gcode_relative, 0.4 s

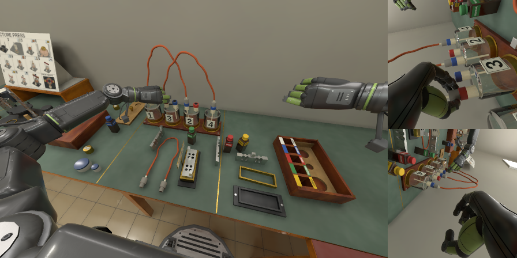R 528 -222 286, 88 20 -44, -20 98 3, 17, tips 17 24 106, 17 70 108, 7 43 74, -10 40 66, -22 39 59. L 619 282 161, 87 -15 -48, 10 99 -13, 16, tips 13 -33 124, 22 -63 126, 5 -65 126, -10 -43 56, -22 -42 51. Base. Head 13 45. Camera 98 15 510, 69 15 -71, 22 -98 0

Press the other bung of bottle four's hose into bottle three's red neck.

T1 G91 G1 X1.7 Y1.1 Z-0.6 A-0.1 B0.1 C0.0 S17.6
T2 G91 G1 X0.2 Y-6.4 Z11.9 A0.0 B0.0 C0.0 S1.0
T2 M100 (thumb) -0.1 -1.1 -0.6
T2 M100 (index) 1.0 -1.7 0.9
M100 (base) 0.1 0.1 0.0
